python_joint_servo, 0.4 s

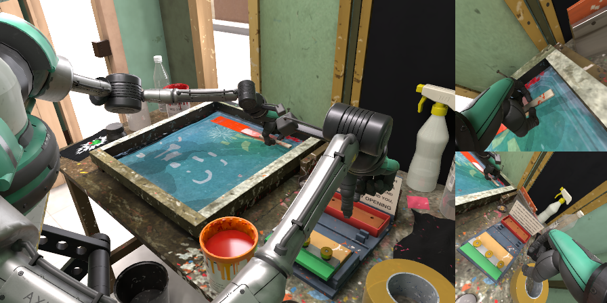R joints 59 38 -38 91 62 -75 -6, 599 -164 196, -1 1 -100, 78 62 0, 18, tips 15 23 124, 15 70 126, 6 43 74, -10 40 66, -22 39 59. L joints 57 34 -48 62 26 -61 52, 677 334 37, 0 0 -100, -89 -46 0, 5, tips 18 -32 107, 19 -59 108, 7 -45 63, -10 -43 56, -22 -42 51. Torso joints 223. Base. Camera 277 -567 597, 22 83 -51, 95 -30 -7
right.servo_j([1.023, 0.668, -0.661, 1.596, 1.080, -1.311, -0.096])
right.gripper.move(0.018)
right.move_thumb(0.015, 0.023, 0.124)
right.move_index(0.015, 0.070, 0.126)
right.move_middle(0.006, 0.043, 0.074)
right.move_ring(-0.010, 0.040, 0.066)
right.move_little(-0.022, 0.039, 0.059)
left.servo_j([0.999, 0.598, -0.836, 1.084, 0.447, -1.070, 0.903])
left.gripper.move(0.005)
left.move_thumb(0.018, -0.032, 0.107)
left.move_index(0.019, -0.059, 0.108)
left.move_middle(0.007, -0.045, 0.063)
left.move_ring(-0.010, -0.043, 0.056)
left.move_little(-0.022, -0.042, 0.051)
torso.move(0.223)
base.move(0.000, 0.000, 0.000)

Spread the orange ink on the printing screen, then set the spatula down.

right.move_little(-0.021, 0.039, 0.059)
left.gripper.move(0.000)
left.move_thumb(0.019, -0.044, 0.101)
left.move_index(0.021, -0.048, 0.102)
left.move_middle(0.007, -0.045, 0.062)
left.move_little(-0.021, -0.041, 0.051)
